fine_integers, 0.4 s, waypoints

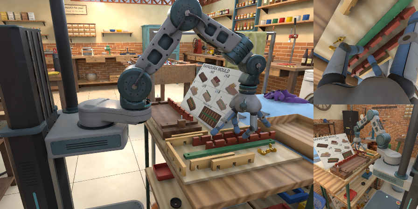R 600 -153 849, 0 0 -100, -4 100 0, 23, tips 0 -21 157, 124 0 138, 0 21 158, -124 0 138. Base. Camera 123 -736 1187, 22 92 -31, 97 -23 -1
59951,-15321,84882,694,-31393,-33,2264,0,-2084,15716,12444,0,13774,0,2080,15761,-12382,0,13833,0,0,0

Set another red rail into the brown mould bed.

59966,-15326,82475,694,-31394,-32,1347,0,-1640,15716,12453,0,13800,0,1540,15760,-12371,0,13811,-4,0,-5
